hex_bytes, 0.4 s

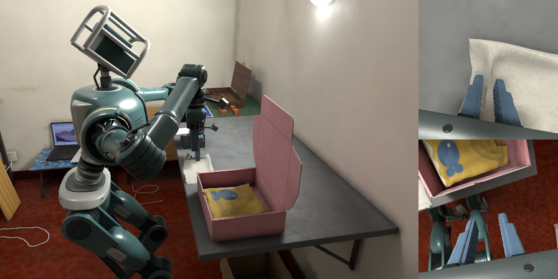R -45 396 869, -1 100 0, 10 0 -99, 30. L -53 653 1294, 1 100 0, 11 0 -99, 16. Base. Camera 666, 0 40 92, 100 0 0

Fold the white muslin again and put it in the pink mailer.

800800800800800800BB28098367F48167FB7FDEBE800800800
